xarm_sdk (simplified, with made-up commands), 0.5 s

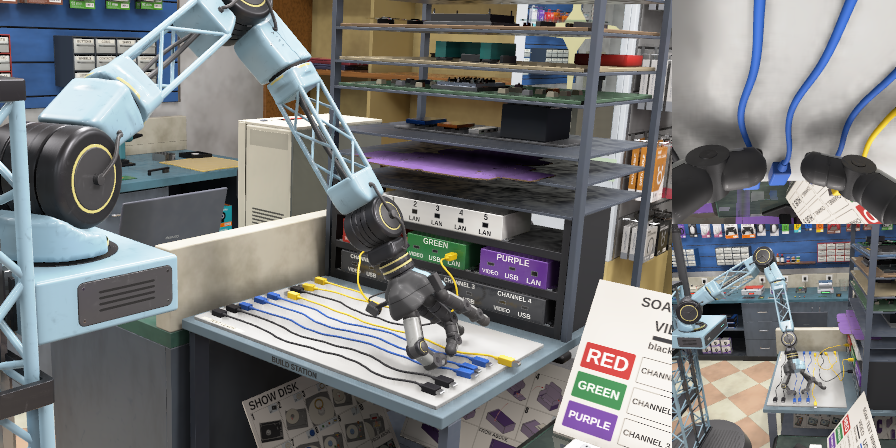R 688 -214 22, 22 -50 -84, 97 21 12, 22, tips 0 -24 158, 30 125 157, 0 22 160, -30 125 157. Base. Camera -443 -998 579, 71 67 -23, 69 -72 3
arm.set_servo_cartesian([687.7, -213.8, 21.7, 171.6, 31.8, 98.0])
arm.set_gripper_position(125)
arm.move_thumb(0.0, -24.0, 157.6)
arm.move_index(30.3, 124.8, 156.7)
arm.move_middle(0.0, 21.6, 160.1)
arm.move_ring(-30.3, 124.9, 156.7)
base.move(0.0, 0.0, 0.0)

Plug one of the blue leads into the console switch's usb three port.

arm.set_servo_cartesian([693.2, -236.1, 17.9, 171.5, 31.7, 98.0])
arm.move_thumb(0.0, -23.7, 157.6)
arm.move_index(30.3, 124.9, 156.6)
arm.move_middle(0.0, 20.8, 159.8)
arm.move_ring(-30.3, 124.9, 156.6)
base.move(0.2, 0.0, 0.0)
